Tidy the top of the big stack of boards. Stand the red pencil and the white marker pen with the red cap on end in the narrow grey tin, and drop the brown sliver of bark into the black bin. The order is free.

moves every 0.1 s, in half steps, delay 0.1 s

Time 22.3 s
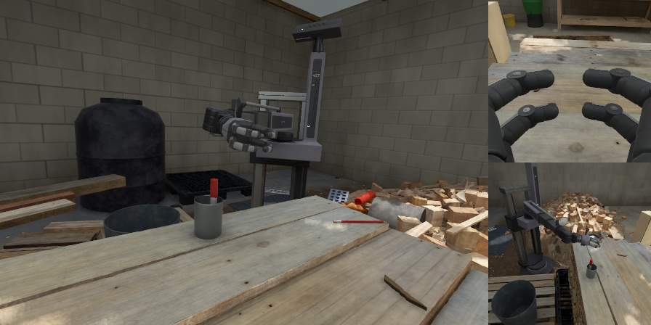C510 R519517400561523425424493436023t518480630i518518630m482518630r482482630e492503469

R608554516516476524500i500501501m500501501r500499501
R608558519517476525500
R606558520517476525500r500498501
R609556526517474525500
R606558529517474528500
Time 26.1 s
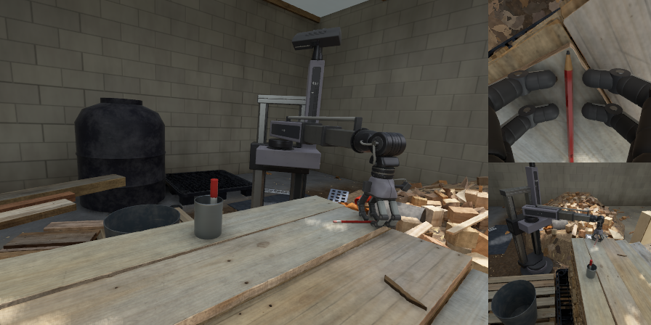C510 R604574427500600500510500400019t518483630i518518630m482518630r482482630e597513451

Rt500502501i500496501m500496501r500504501
Rt500502501i500496501m500496501r500504501
Ri500496501m500496501r500504501
Rt500503501i500496501m500496501r500504501
Rt500503501i500496501m500496501r500504501
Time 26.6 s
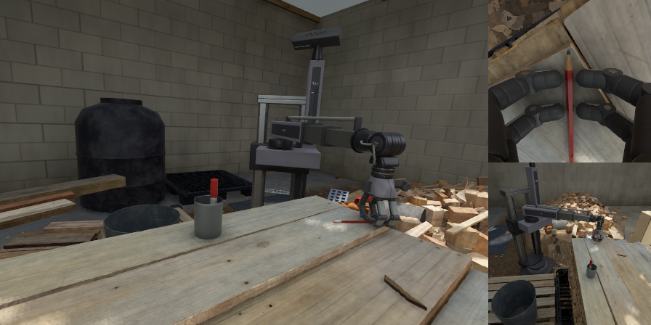C510 R604574427500600500510500400009t518487630i518512630m482513630r482488630e597513451

Rt500503501i500496501m500496501r500504501
Rt500503501i500496501m500496501r500504501
Rt500500501i500501501m500501501r500499501
Rt500500499i500498499m500498499r500502499
Rt500501499i500496498m500496498r500504498
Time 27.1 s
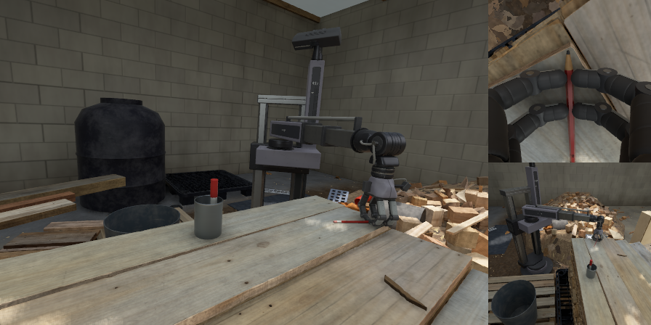C510 R604574427500600500510500400003t518490630i518509630m482510630r482491630e597513452

hold
hold
R499498499
R499490499e499490499
R500476500e500476500
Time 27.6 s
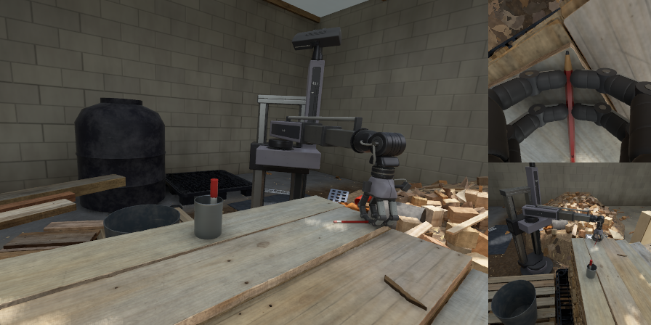C510 R604574427500600500510500400002t518490630i518508629m482509629r482491630e597512451

R500460500e500462500
R500446500t500502499i500497498m500496498r500505498e500454500
R500438500t500503498i500496497m500495497r500505497e500452500
R500442500i500495497m500494497r500506497e500454500
R500442500e501454499
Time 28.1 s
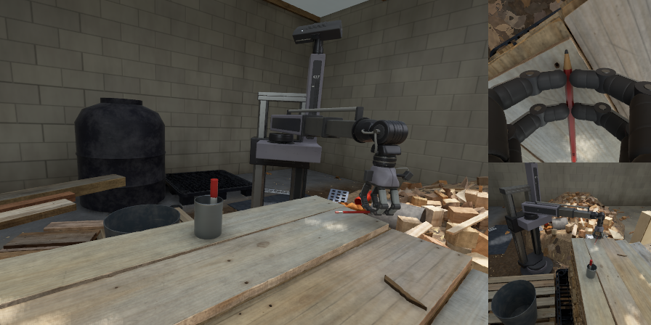C510 R604564427500600500510500400002t518491629i518508629m482509630r482492630e597501452

R500442500e501456499
R500440500m500494496e500454500
R500446500e501454499
R500456500r500507496e501456499
R500474500
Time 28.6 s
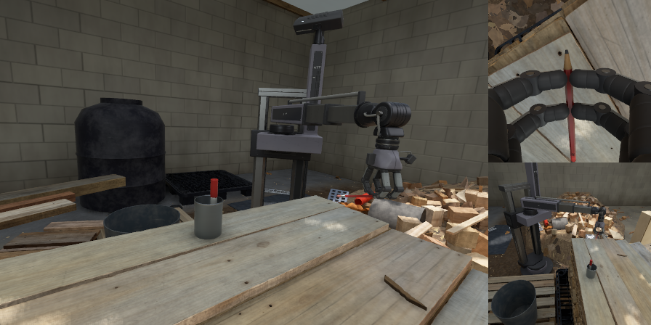C510 R604551427500600500510500400001t518491629i518508629m482509630r482491630e597489452

hold
hold
hold
hold
R484500482491516502500
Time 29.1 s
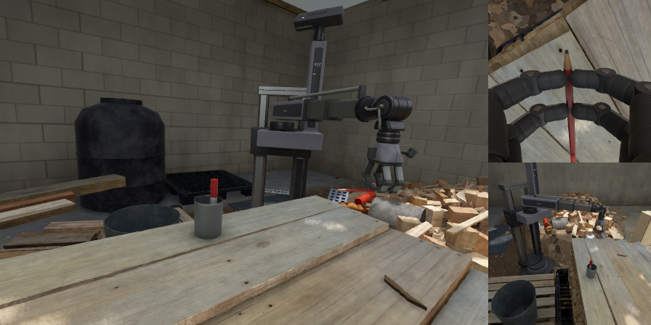C510 R604549427500600500510500400001t518491629i518508629m482509630r482491630e597488452

R462498464481534506500
R441496451473548508500
R431490444466558506500m500493496
R423484437460562503500
R420476437457562500500
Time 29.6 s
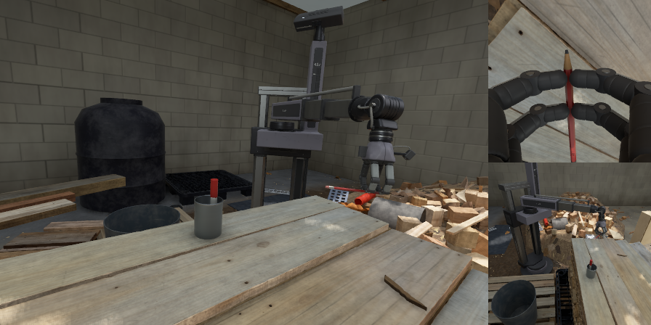C510 R591548415492598480473478406001t518491629i518508629m482509630r482491630e589488452

R414472440456560499500
R415468444455558495500t500502499
R410464447452558492500
R408458448450556489500
R407452449447552486500
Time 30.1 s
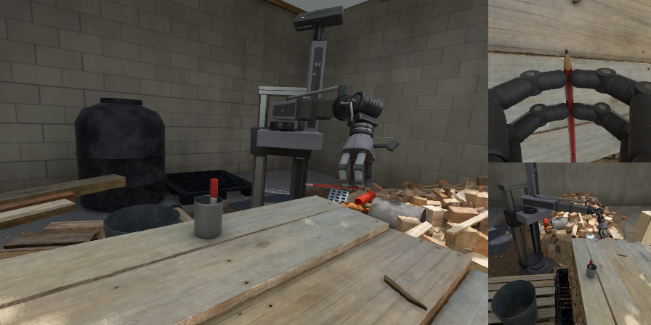C510 R567539399477584451430451448001t518491629i518508629m482509630r482491630e576488454

R405446453446548484500
R402442459446544481500
R400440463446540478500
R400438469446536476500
R394434474446532476500
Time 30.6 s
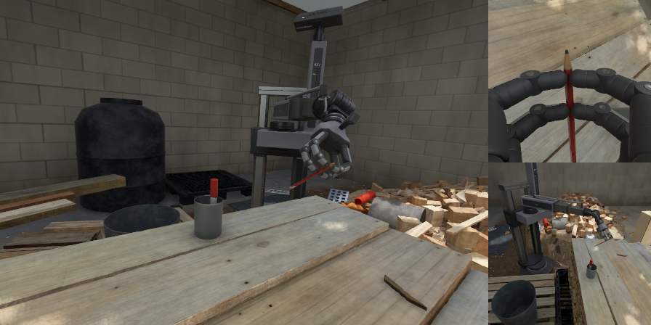C510 R541525387465560428411455506001t518491629i518508629m482509630r482491630e560488457

R392436481449528476500
R390444488455524476500
R388448495459520478500
R384454499463518479500
R381460507468518483500
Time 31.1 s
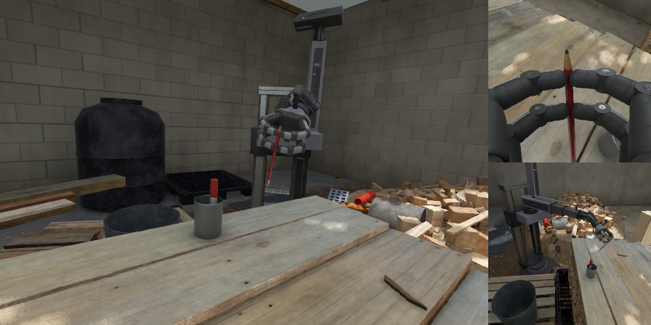C510 R512509383458535416409485539001t518491629i518508629m482509630r482491630e538488460

R380468510475516487500
R382476514482514492500
R384486517489514494500
R408494517495512497500
R437494513497510500500
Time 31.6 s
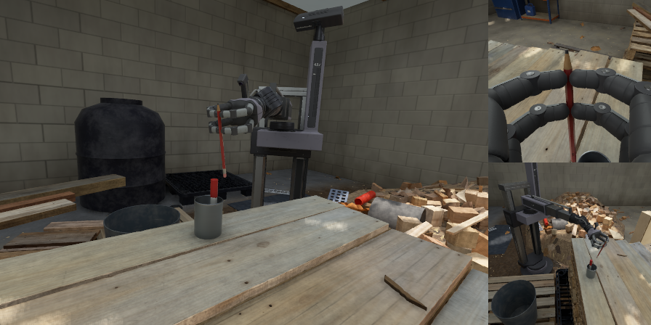C510 R481503387450525417415501552001t518491629i518508629m482509630r482491630e517488462

R468496507
R491498502
hold
hold
R504500504
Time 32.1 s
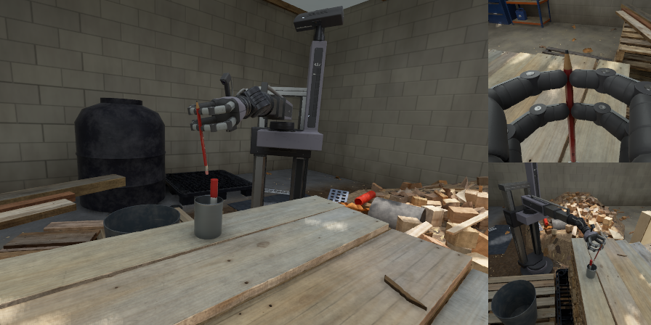C510 R475502388447524419417502555001t518491629i518508629m482509630r482491630e514488462

R507502507500500497500t500502500
hold
Rm500493495
hold
hold
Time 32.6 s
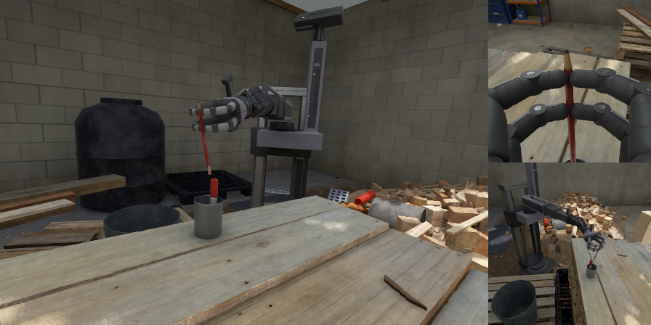C510 R476503389447524419417503555001t518491630i518508630m482509630r482491630e515488463

R500504500
R500512500t500502499e500510500
R500524500e500526500
R500540500e500538500
R500550500e500544500
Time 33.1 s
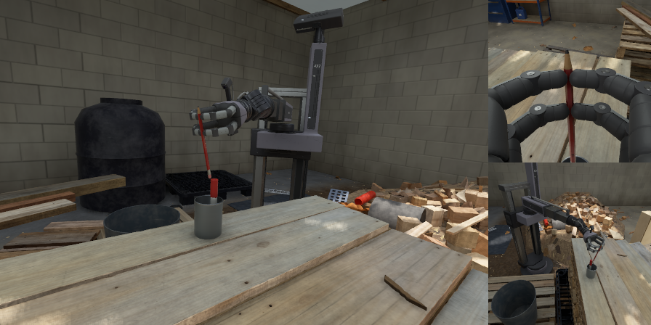C510 R476508389447525419417503555001t518491630i518508630m482509630r482491630e515492463

R500558500e499546499
R500556500e499546499
R500554500e500544500
R500550500e500546500
R500550500e500546500
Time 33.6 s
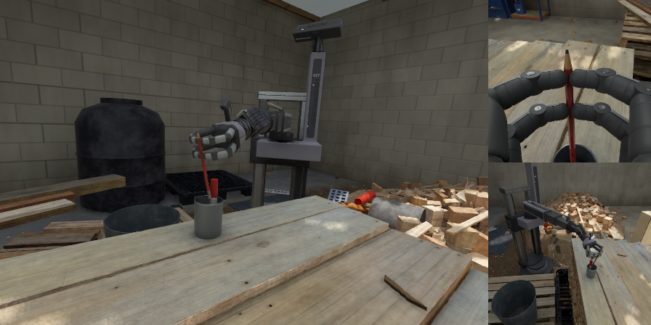C510 R476521389447526419417503555001t518491630i518508630m482509630r482491630e515505463

R500550500e500544500
R500552500e500544500
R500550500e500546500
R500552500e500546500
R500550500e500546500
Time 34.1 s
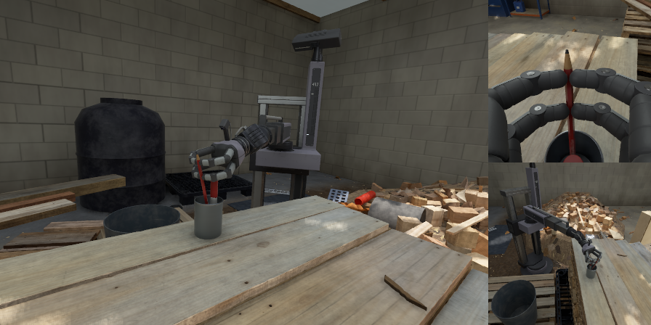C510 R476534389447526419417503555001t518491630i518508630m482509630r482491630e515517463

R500546500e500546500
R500536500e501544501
R500520500e501526501
hold
hold
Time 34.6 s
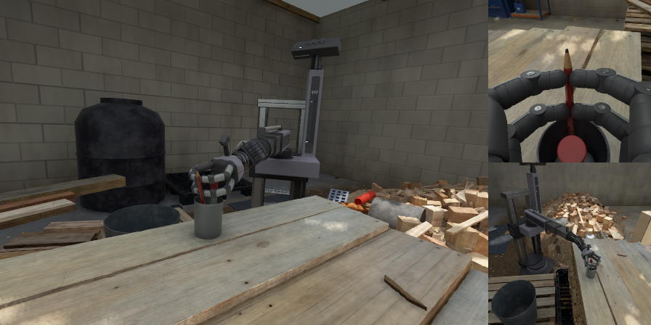C510 R476541389447524419416503555001t518491630i518508630m482509629r482491629e515526463

R500502500i500495498m500494497r500506497
Rt500501500i500498499m500497499r500503499
Rt500499500i500501500m500501500r500499500
hold
Rt500498500i500502500m500502500r500498500
Rt500497500i500503500m500503500r500497500
